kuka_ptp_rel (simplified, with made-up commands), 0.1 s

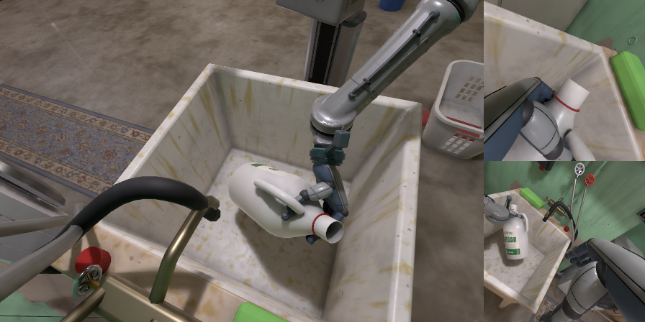R joints 145 34 85 98 83 99 -165, 433 1 666, 0 0 -100, 92 39 0, 93, tips 15 -10 122, 21 103 119, 4 105 123, -13 105 119, -28 101 98. L joints 127 48 18 91 33 46 22, 687 447 315, 94 -6 -35, 15 -83 54, 51, tips 9 -4 122, 18 -70 123, 5 -71 123, -11 -80 119, -28 -102 98. Torso joints 660. Camera 844 496 780, -33 -45 -83, -71 70 -10

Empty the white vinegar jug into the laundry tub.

R: PTP_REL {A1 -0.02, A2 -0.08, A3 -0.01, A4 -0.06, A5 -0.01, A6 -0.01, A7 0.00}
L: PTP_REL {A1 -0.78, A2 1.23, A3 1.16, A4 -0.72, A5 3.97, A6 -3.32, A7 -1.13}
L: GRIP(36.4)
L: SET_index({index_x -0.3, index_y -6.4, index_z 3.1})
L: SET_middle({middle_x 0.1, middle_y -1.6, middle_z 0.3})
L: SET_ring({ring_x 0.4, ring_y -1.0, ring_z 0.2})
